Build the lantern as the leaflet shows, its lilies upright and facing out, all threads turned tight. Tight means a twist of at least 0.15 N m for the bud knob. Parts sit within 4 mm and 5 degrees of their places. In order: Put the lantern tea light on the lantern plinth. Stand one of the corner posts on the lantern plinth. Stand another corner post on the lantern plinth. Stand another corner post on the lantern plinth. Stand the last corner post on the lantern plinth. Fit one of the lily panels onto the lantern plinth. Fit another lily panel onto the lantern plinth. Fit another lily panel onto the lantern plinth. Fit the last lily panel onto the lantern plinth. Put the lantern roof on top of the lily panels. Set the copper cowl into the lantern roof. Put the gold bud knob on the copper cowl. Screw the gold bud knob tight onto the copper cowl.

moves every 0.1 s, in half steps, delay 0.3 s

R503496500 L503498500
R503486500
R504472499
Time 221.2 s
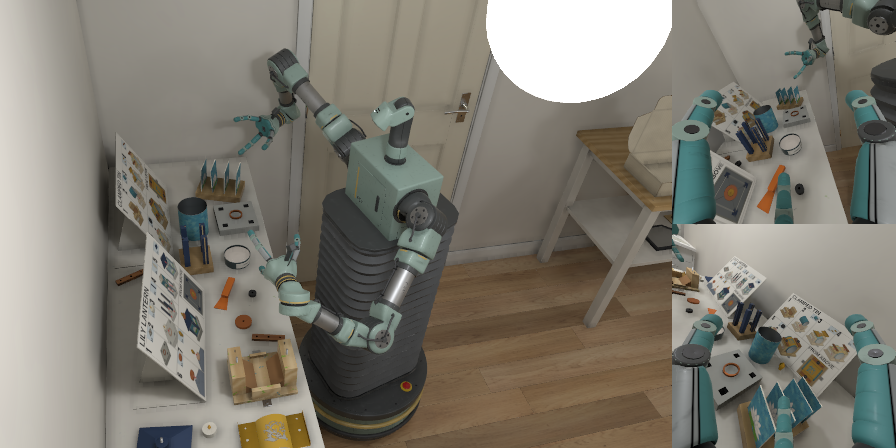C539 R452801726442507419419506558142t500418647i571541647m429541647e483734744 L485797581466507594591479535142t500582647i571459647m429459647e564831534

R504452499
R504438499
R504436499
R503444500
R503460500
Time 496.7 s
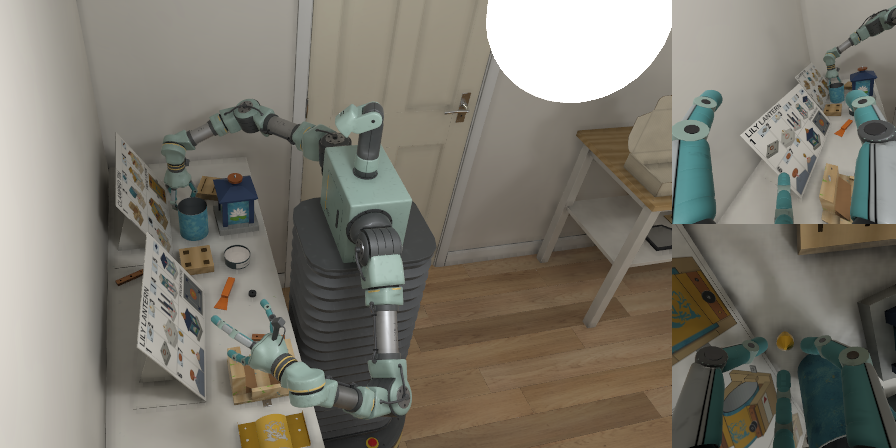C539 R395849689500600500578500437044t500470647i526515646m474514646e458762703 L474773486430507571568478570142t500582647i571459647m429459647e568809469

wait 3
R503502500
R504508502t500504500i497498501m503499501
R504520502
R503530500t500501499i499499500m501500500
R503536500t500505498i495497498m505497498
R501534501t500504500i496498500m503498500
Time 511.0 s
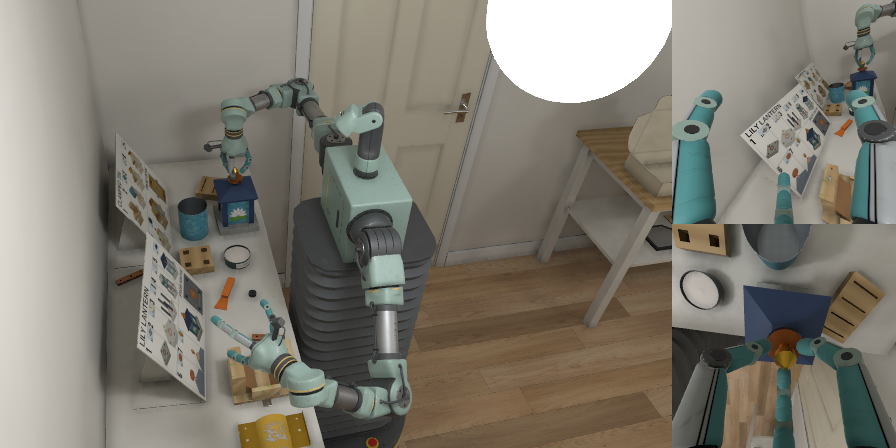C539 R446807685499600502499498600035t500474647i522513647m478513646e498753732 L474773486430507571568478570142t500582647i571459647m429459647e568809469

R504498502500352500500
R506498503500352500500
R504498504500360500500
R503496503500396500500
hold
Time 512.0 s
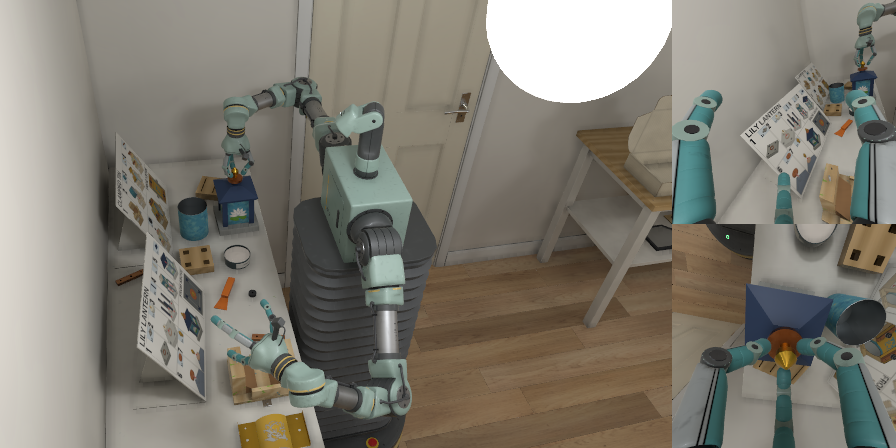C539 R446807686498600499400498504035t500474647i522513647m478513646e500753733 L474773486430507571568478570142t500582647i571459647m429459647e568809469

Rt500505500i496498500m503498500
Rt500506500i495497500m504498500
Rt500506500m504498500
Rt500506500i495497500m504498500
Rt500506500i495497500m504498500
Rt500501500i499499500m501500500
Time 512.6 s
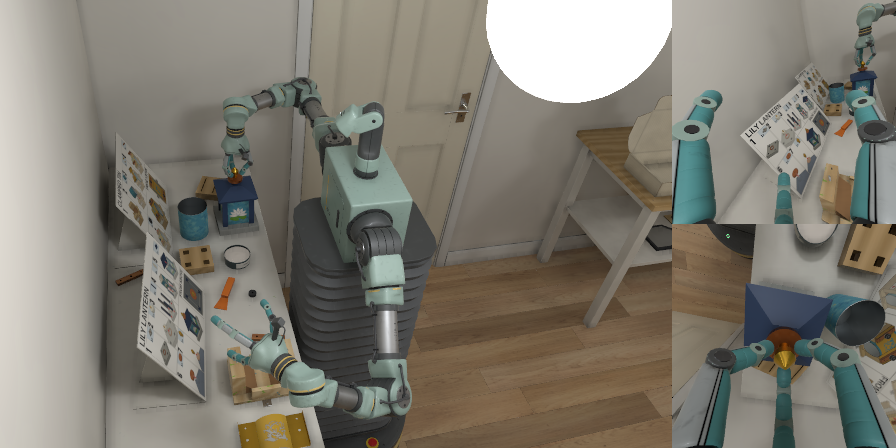C539 R446807685498600499400498503027t500479647i519511647m481511647e500753733 L474773486430507571568478570142t500582647i571459647m429459647e568809469

Rt500505497i493496496m507496497
Rt500510494i487492492m513492493
R501500501500506500500t500514493i483490490m517490491
R501498501500542500500
R503500500500584500500i484491491m516491491
R501500499500620500500
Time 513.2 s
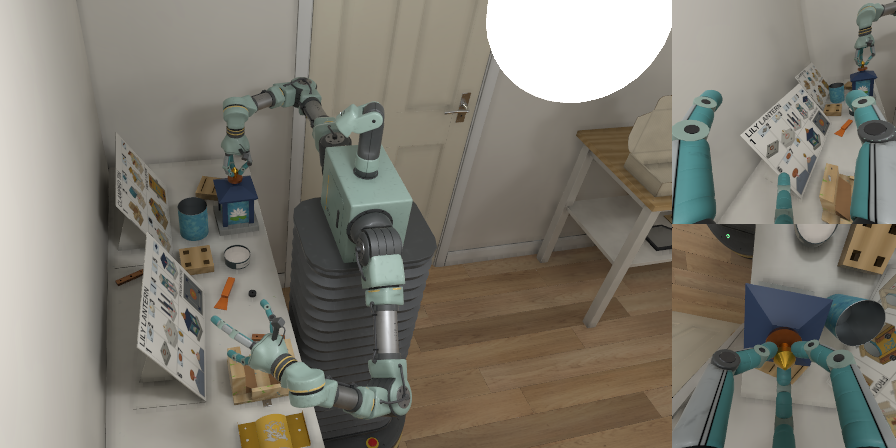C539 R446807685498600499400498503020t500483646i516509646m483510646e500753733 L474773486430507571568478570142t500582647i571459647m429459647e568809469

R501500499500636500500
R501500499499644501500
R501500499499646501500
R501498499500646500500
R500498500500646500500
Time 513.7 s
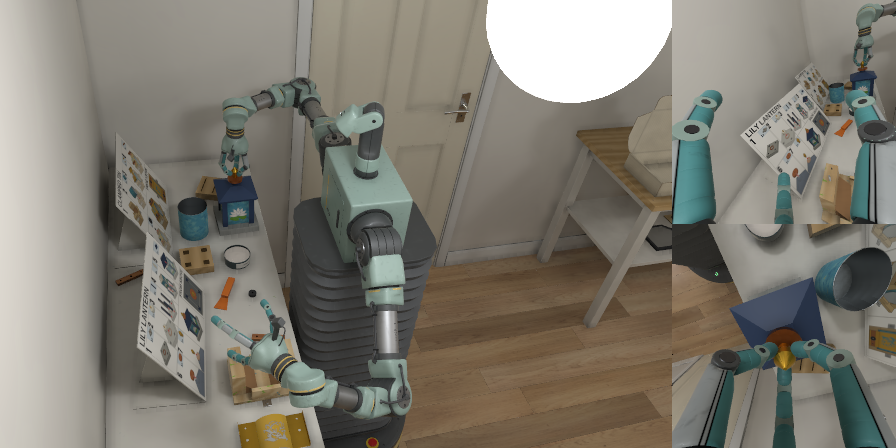C539 R446807685498600501420498560020t500483646i516508646m484510646e499753732 L474773486430507571568478570142t500582647i571459647m429459647e568809469

R500500500500648500500
R500500500500648500500i483493491m514490492
R501500501500648500500
R501500501500646500500
R501500501500646500500
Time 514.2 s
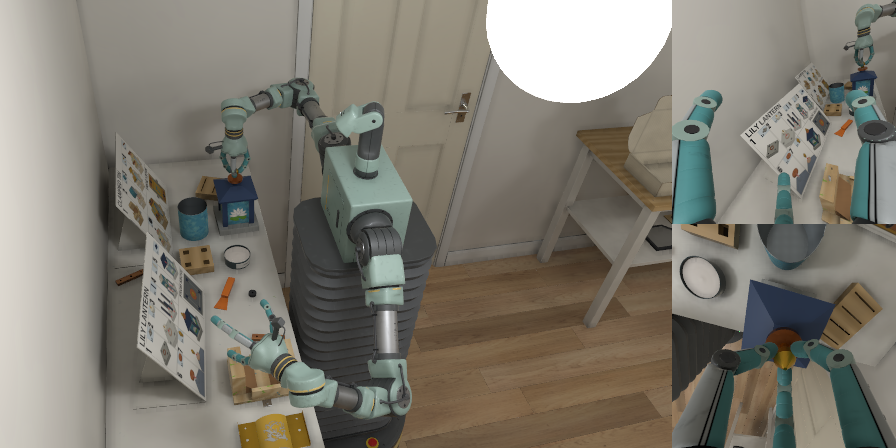C539 R446808685499600502505498600020t500483646i516508646m484510646e498753732 L474773486430507571568478570142t500582647i571459647m429459647e568809469

R501500501500646500500
R501500501500648500500
R501500501500648500500
R501500501500648500500
R503500503500646500500
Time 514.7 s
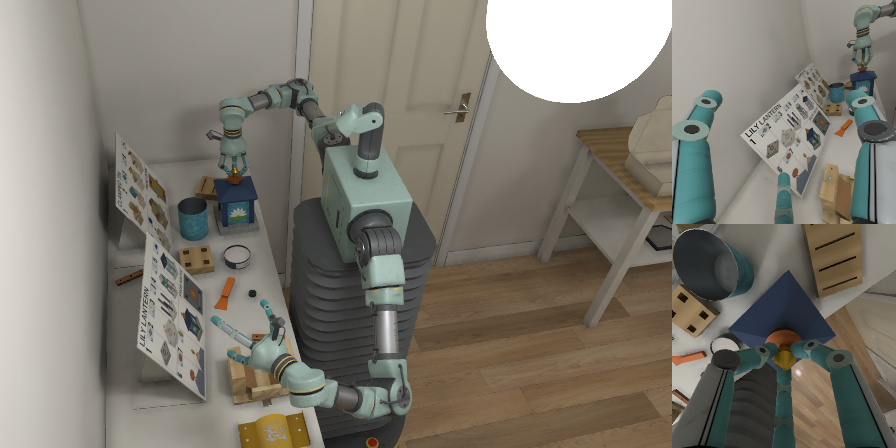C539 R445808685502600502586498552020t500483646i516509646m484510646e497753732 L474773486430507571568478570142t500582647i571459647m429459647e568809469

R503500503500646500500
R504500502500646500500
R504500502500648500500
R504500502500648500500
R504500502500648500500
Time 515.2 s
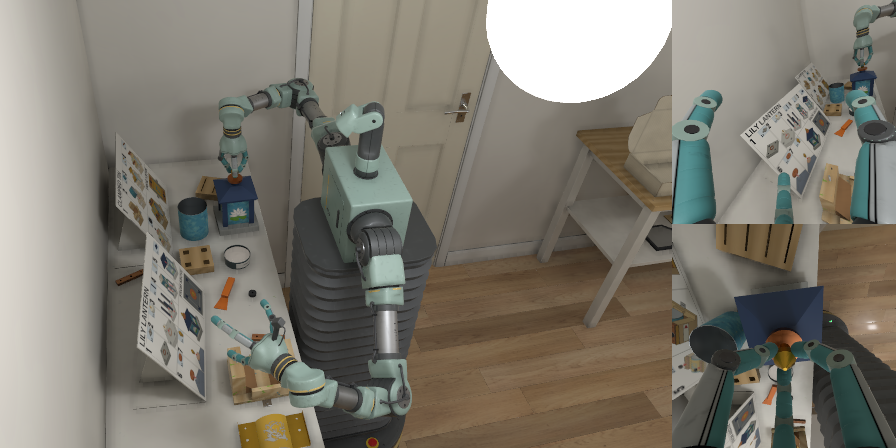C539 R445808686502600500591498458020t500483646i516509646m484510646e497753732 L474773486430507571568478570142t500582647i571459647m429459647e568809469

R503500500500646500500
R503500500500646500500
R503500500500646500500
R503500500500648500500
R503500500500648500500
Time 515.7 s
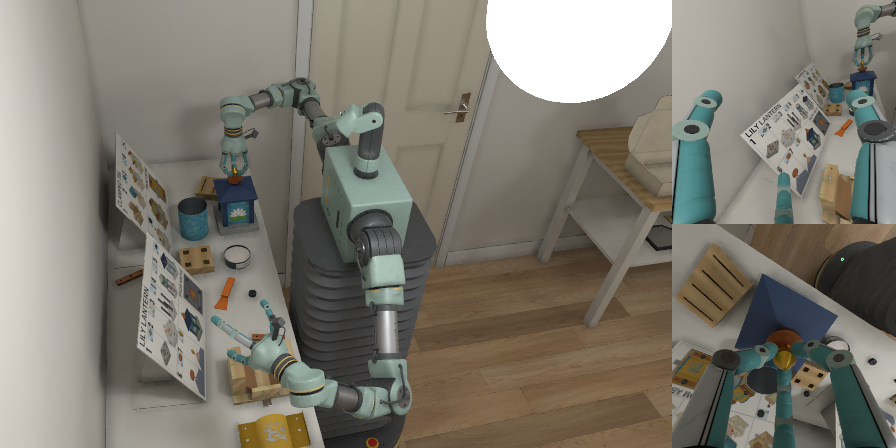C539 R446808686501600498516498401020t500483646i516509646m484510646e499753732 L474773486430507571568478570142t500582647i571459647m429459647e568809469

R503500500499648501500t500512494m515489491
R503500500499640501500
R503500500499602501500
R503500500500560500500
hold
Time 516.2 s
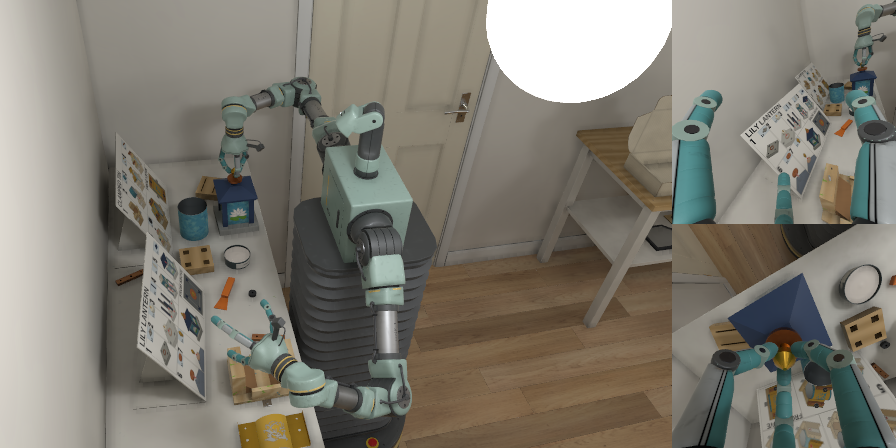C539 R446808686499600498427498432020t500483646i515509646m483509646e500752733 L474773486430507571568478570142t500582647i571459647m429459647e568809469

R503500500500510500500
hold
hold
hold
Rt500509496i487495494m511492494
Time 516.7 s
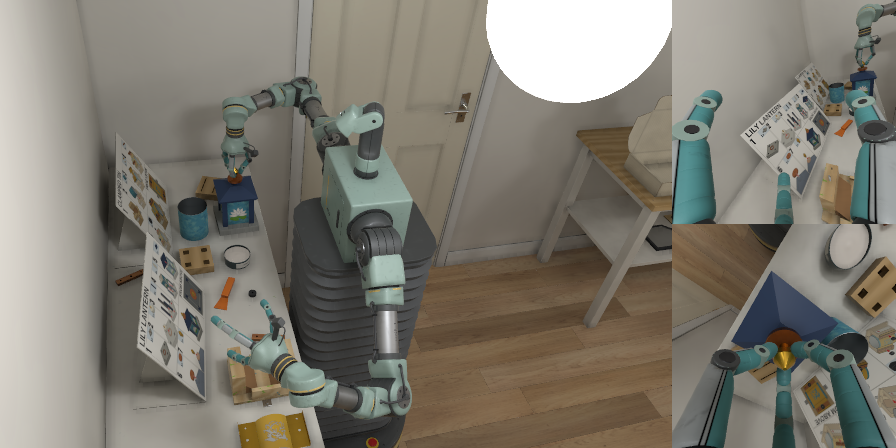C539 R446808685498600498407498462020t500483646i515509646m483509646e500752733 L474773486430507571568478570142t500582647i571459647m429459647e568809469

Rt500503499i496498498m504497498
Rt500499500i501500500m499500500
Rt500498500i502501500m499501500
Rt500497500i503502500m498501500
Rt500496500i503502500m497502500
Rt500494500i504503500m495503500
Rm498502500
Rm499501500
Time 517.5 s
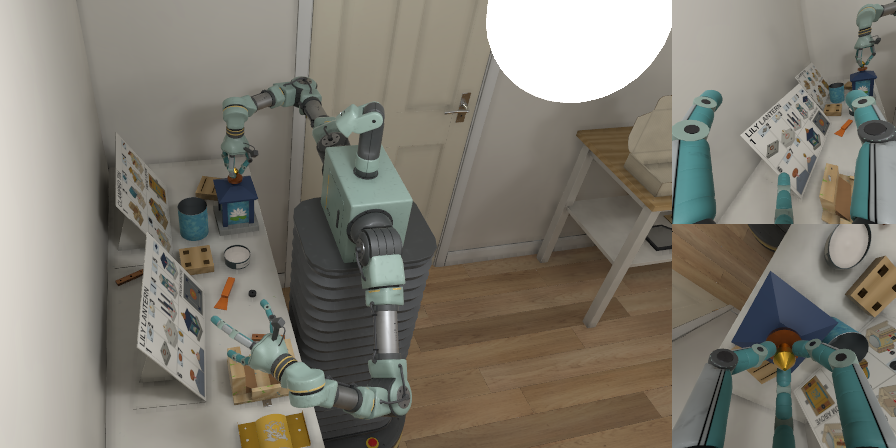C539 R446808685498600498407498462025t500480647i518510646m481511646e500752733 L474773486430507571568478570142t500582647i571459647m429459647e568809469

hold
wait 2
R501496501500492500500
R501496501500456500500
R501496501500414500500
R501496501500380500500
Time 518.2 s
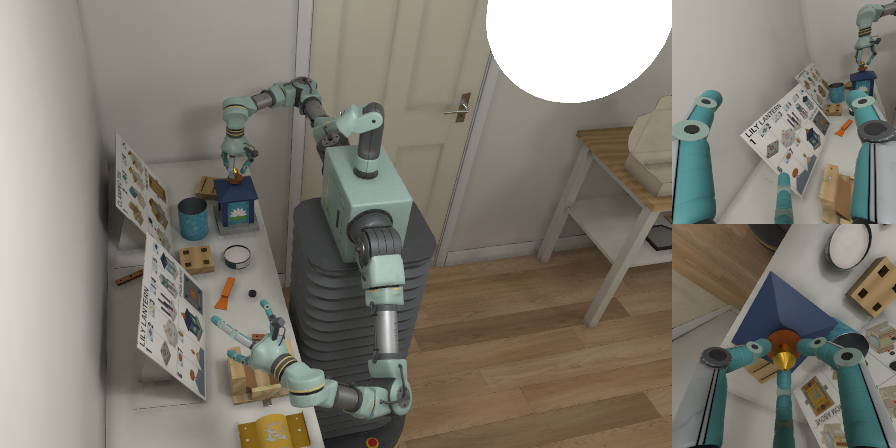C539 R446808686498600498408498462035t500474647i522513646m478513646e500752733 L474773486430507571568478570142t500582647i571459647m429459647e568809469

R501498501500364500500
R501498501500358500500
R501498501500354500500
R501498501500354500500
R500498500500352500500
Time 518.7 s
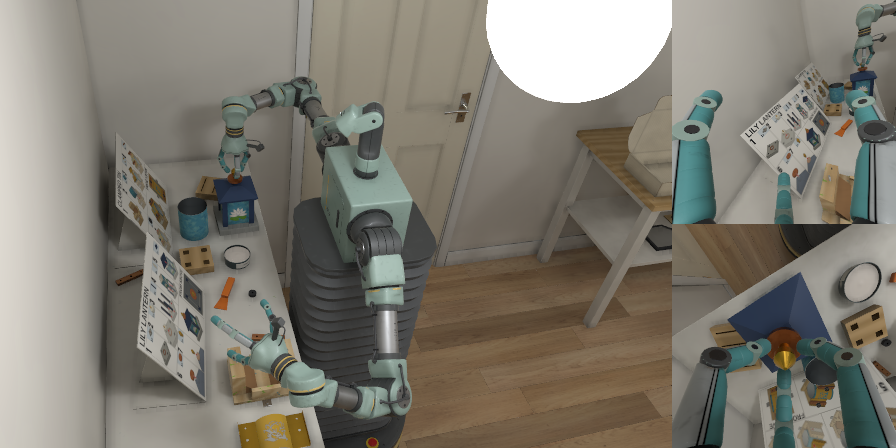C539 R446808686500600497439498421035t500474647i522513646m478513646e500752733 L474773486430507571568478570142t500582647i571459647m429459647e568809469

R500498500500352500500
R500498500500352500500
R501498499500354500500
R501498499500354500500
R501496499500354500500
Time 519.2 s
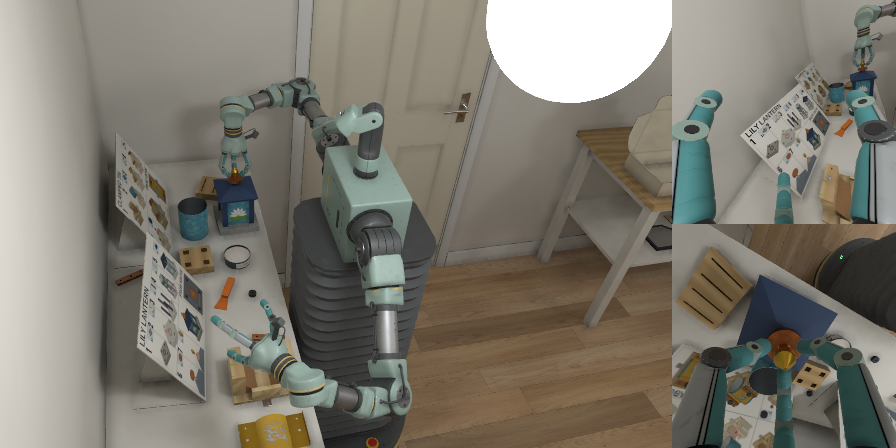C539 R446808686502600498531498405035t500474647i522513646m478513646e499753732 L474773486430507571568478570142t500582647i571459647m429459647e568809469

R501496499500352500500
R503498500500352500500
R503498500500352500500
R503498500500354500500
R501498499500354500500
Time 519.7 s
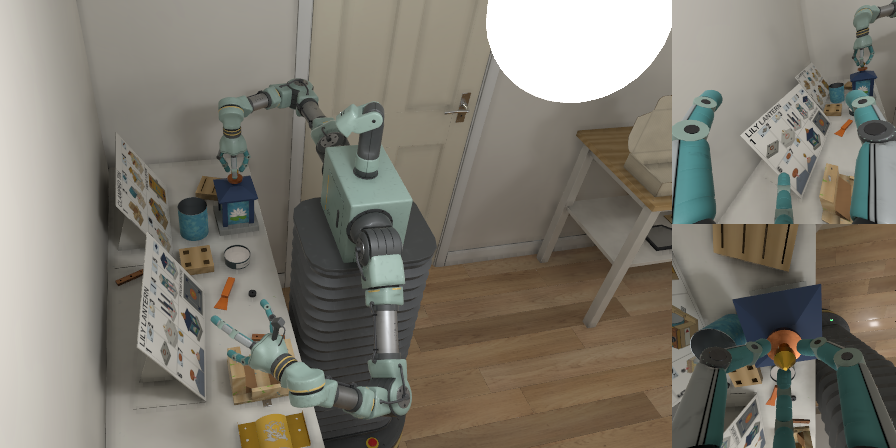C539 R445808686503600500596497473035t500474647i522513646m478513646e497754732 L474773486430507571568478570142t500582647i571459647m429459647e568809469

R503498497500354500500
R503498497500352500500
R504498499500352500500
R503496500500352500500
R504496502500354500500
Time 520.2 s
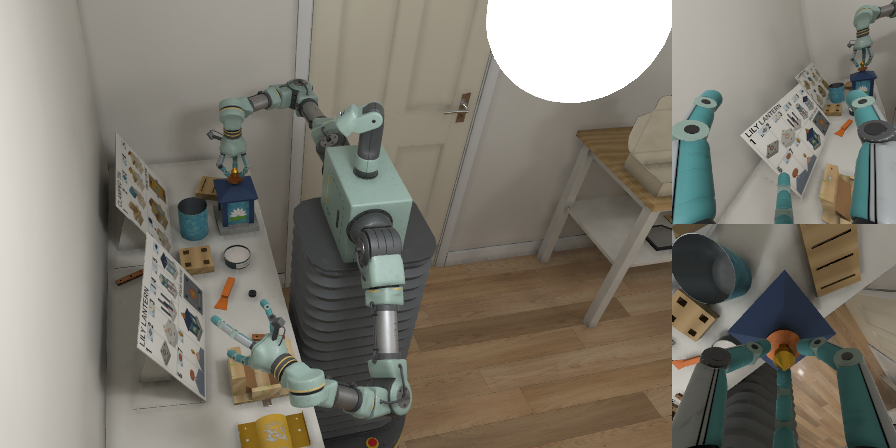C539 R445808686501600502576497564035t500474647i522513646m478513646e497754731 L474773486430507571568478570142t500582647i571459647m429459647e568809469

R504498502500354500500
R504498502500354500500
R503498500500352500500
R503498500500352500500
R503498500500352500500
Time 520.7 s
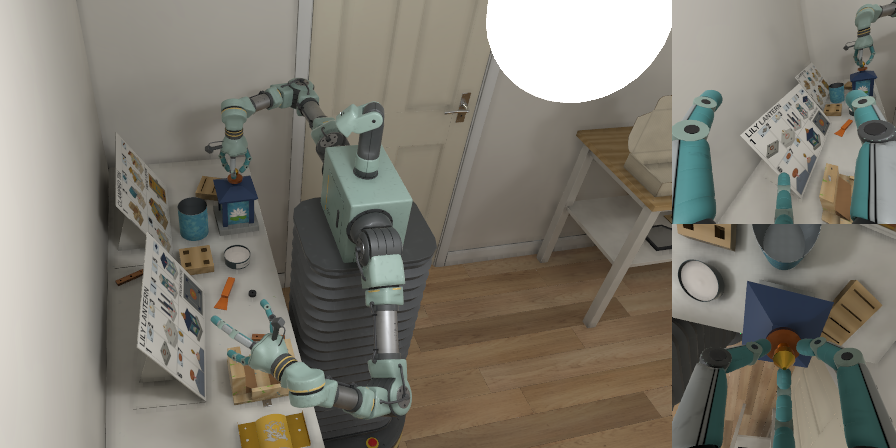C539 R446808685499600502489497599035t500474647i522513646m478513646e498753732 L474773486430507571568478570142t500582647i571459647m429459647e568809469

R504498502500354500500
R504498502500360500500
R504498502500396500500
hold
R503498500
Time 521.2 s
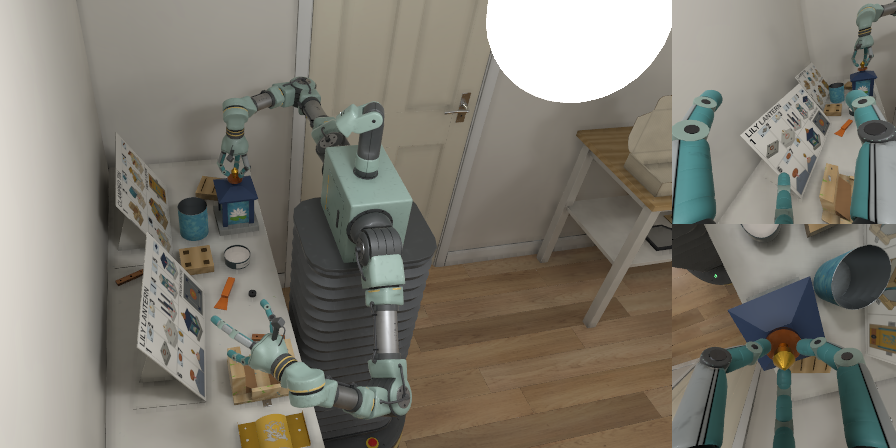C539 R446808685497600500411498546035t500474647i522513646m478513646e500752733 L474773486430507571568478570142t500582647i571459647m429459647e568809469

hold
hold
hold
R503496500
Rt500504500i497498500m503498500
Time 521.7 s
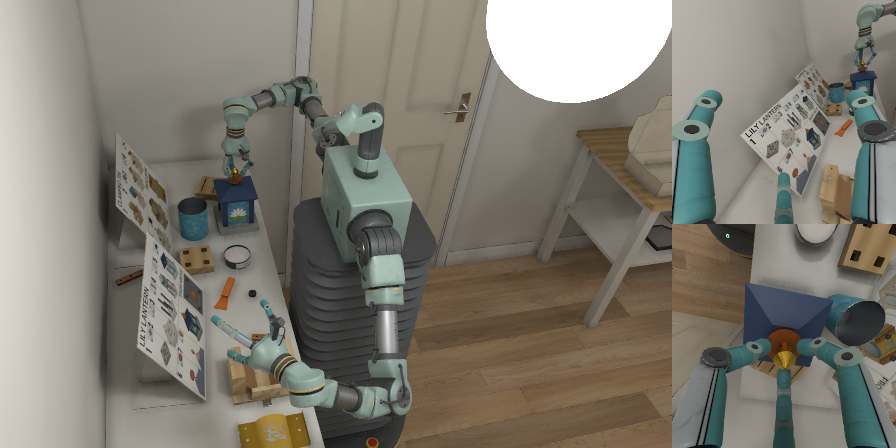C539 R446808685498600499400498503035t500474647i522513646m478513646e500752733 L474773486430507571568478570142t500582647i571459647m429459647e568809469

Rt500505500i496497500m504498500
R503496500t500505500m504498500
Rt500505500i496498500m504498500
Rt500505500i496498500m504498500
Rt500505500i496498500m504497500
Rt500502498i496498498m503498498
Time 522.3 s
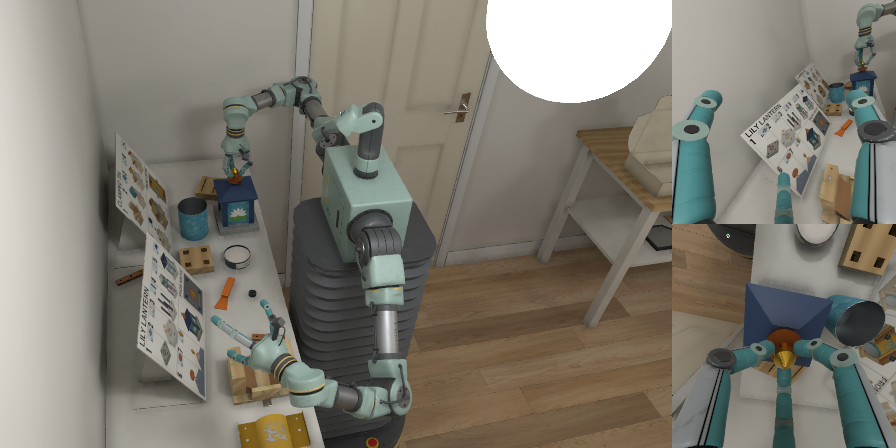C539 R446808685498600499400498503026t500480647i518510647m482511646e500752733 L474773486430507571568478570142t500582647i571459647m429459647e568809469

Rt500507496i490494495m510494495
Rt500512494i485491491m516491491
Rt500513494i484491491m516490491
R503496500500506500500m516491491
R503498500500542500500
R501498499500586500500
R501498499500620500500
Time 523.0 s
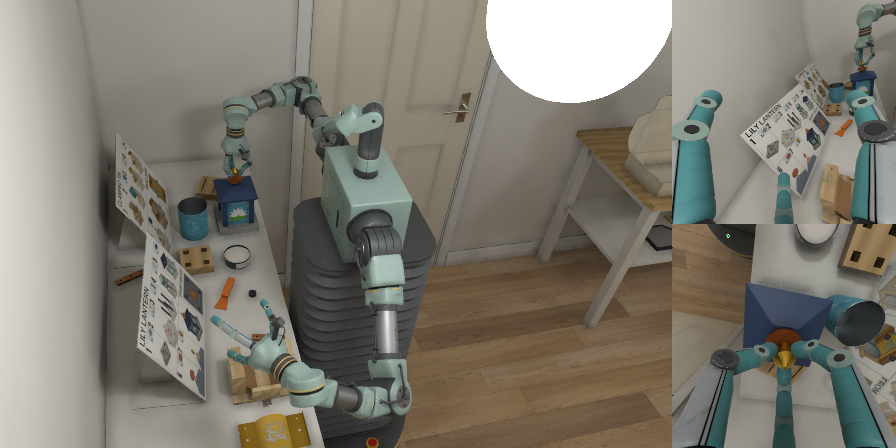C539 R446808685498600499400498502020t500483646i516509646m484510646e500752733 L474773486430507571568478570142t500582647i571459647m429459647e568809469

R501498499500636500500
R501498499500642500500
R501498499501646501500
R501498499501648501500
R500498500501648501500
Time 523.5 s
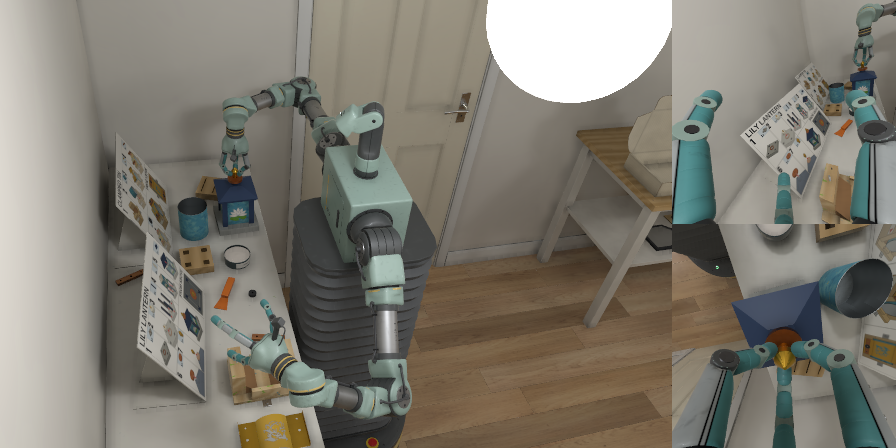C539 R446808685498600500415498552020t500483646i516509646m484510646e500752732 L474773486430507571568478570142t500582647i571459647m429459647e568809469

R500498500499648501500
R500498500499646501500
R501498501499646501500
R501498501500646500500
R501498501500648500500
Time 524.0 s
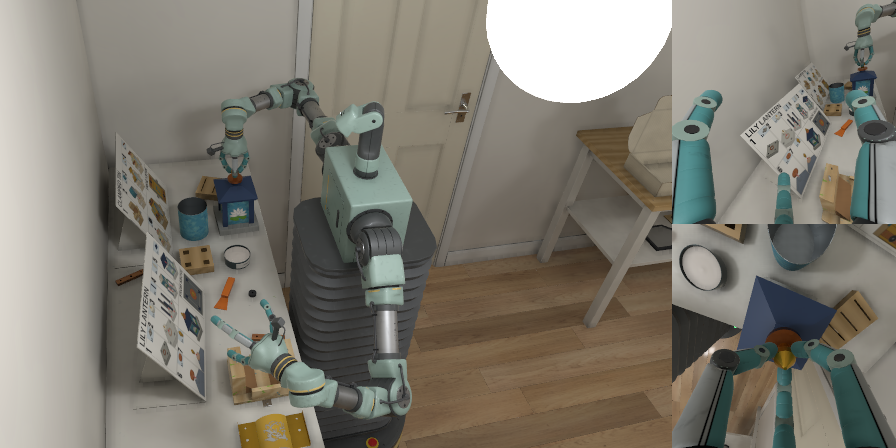C539 R446808685499600502495497600020t500483646i516509646m484510646e498753732 L474773486430507571568478570142t500582647i571459647m429459647e568809469

R501498501500648500500i484493491m515490491
R501500501500648500500
R503500500500646500500
R503498500500646500500
R503498500500646500500
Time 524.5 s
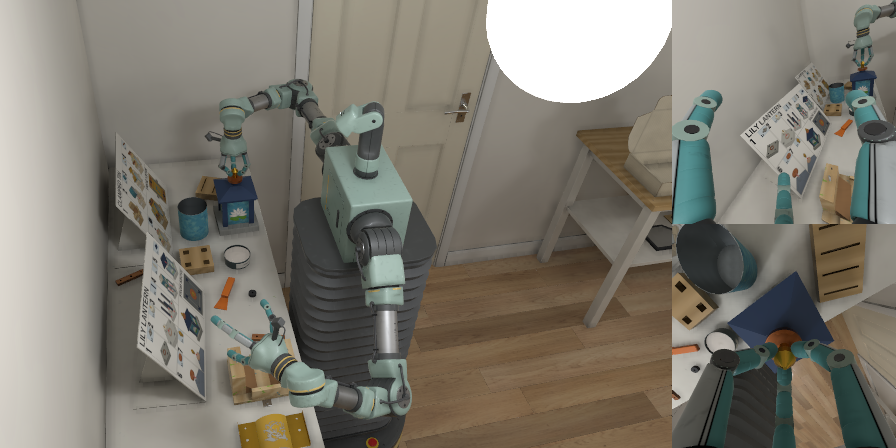C539 R445808685501600502580498560020t500483646i516509646m484510646e497754731 L474773486430507571568478570142t500582647i571459647m429459647e568809469

R503498503500648500500
R503500503500648500500
R503498503500648500500
R504498502500646500500
R504498502500646500500
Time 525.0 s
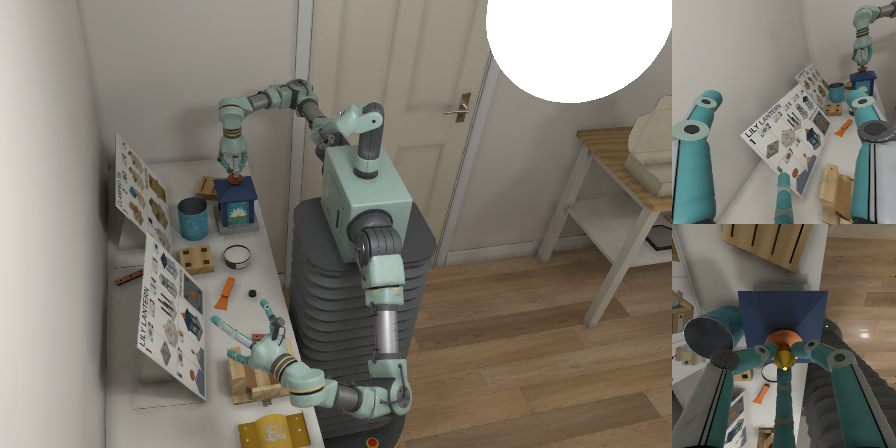C539 R445808685503600500595497468020t500483646i516509646m484510646e497754732 L474773486430507571568478570142t500582647i571459647m429459647e568809469

R503500500500646500500
R503500500500648500500
R503498500500648500500
R503498500500648500500
R503500500500648500500
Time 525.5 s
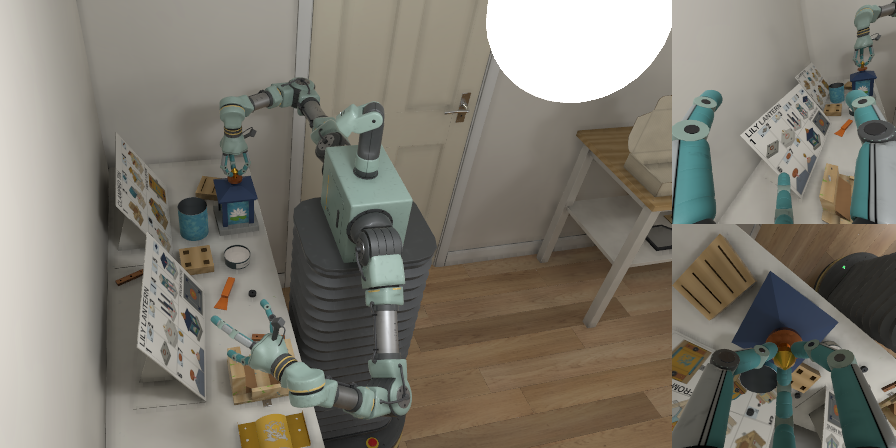C539 R446808686502600498526498403020t500483646i516509646m484510646e499753732 L474773486430507571568478570142t500582647i571459647m429459647e568809469

R504500499500648500500
R504500499500640500500
R503498500500604500500
R503498500
hold
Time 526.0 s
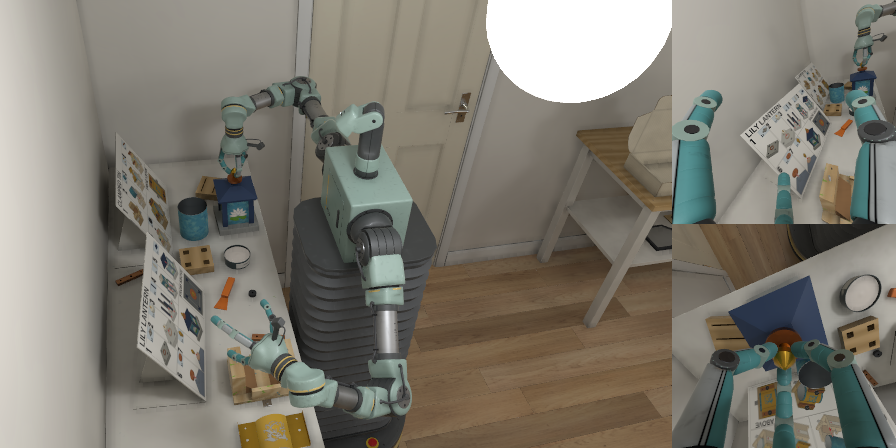C539 R446808686500600498434498425020t500483646i516509646m484510646e500752733 L474773486430507571568478570142t500582647i571459647m429459647e568809469

hold
hold
hold
Rt500509496i488495494m512492494
Rt500503499i496498498m504497498
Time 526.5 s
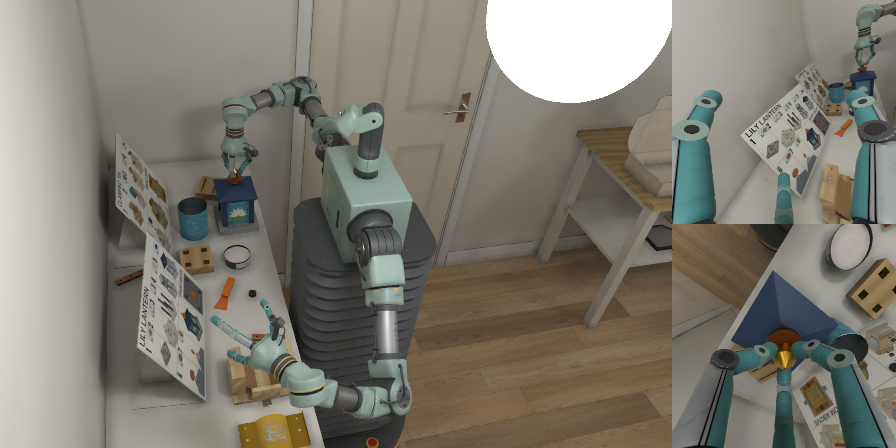C539 R446808685499600498408498461020t500483646i516509646m484510646e500752733 L474773486430507571568478570142t500582647i571459647m429459647e568809469

Rt500499500i501500500m499500500
Rt500498500i502501500m498501500
Rt500497500i502502500m498501500
Rt500496500i503502500m497502500
Rt500495500i503502500m496502500
Rt500496500i503502500m498501500
Rm499501500
hold
Rt500499500
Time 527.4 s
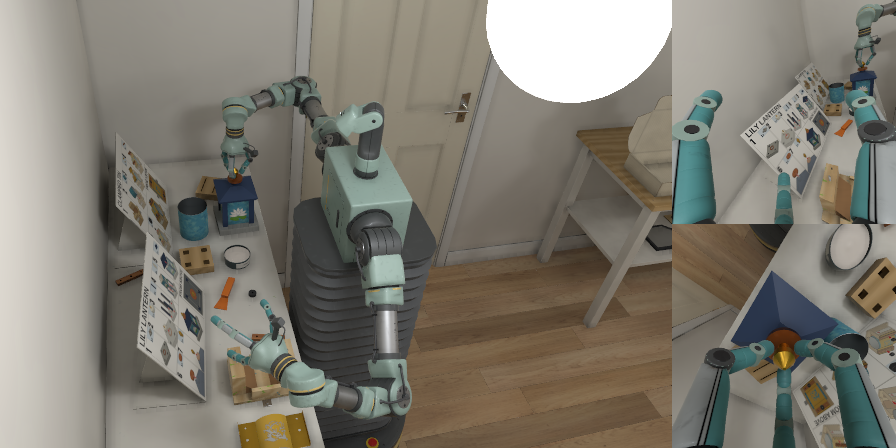C539 R446808685499600498408498461030t500477646i520511646m479512646e500752733 L474773486430507571568478570142t500582647i571459647m429459647e568809469

hold
R501498501499494501500
R501498501499458501500
R501498501500414500500
R503496500500380500500
R503496500500364500500
R501498501500356500500
